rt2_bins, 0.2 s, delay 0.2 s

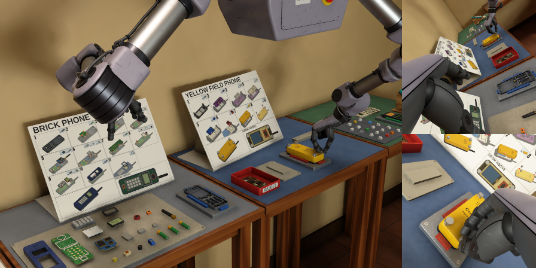R 188 -432 56, -1 0 -100, 95 31 -1, 6, tips 15 35 124, 21 57 125, 5 55 125, -12 42 56, -28 40 51. L 319 281 289, 0 -17 -98, -18 97 -17, 96, tips 15 12 123, 26 -105 124, 5 -106 125, -16 -106 122, -40 -102 103. Base. Camera -832 924 767, 73 -58 -36, -63 -78 -3

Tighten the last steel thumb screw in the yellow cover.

0 128 128 128 129 127 123 255 128 128 128 128 128 128 128 128 128 128 128 128 128 128 128 128 128 128 128 128 128 0 128 128 128 128 128 128 128 128 128 128 128 128 128 128 128 128 128 128
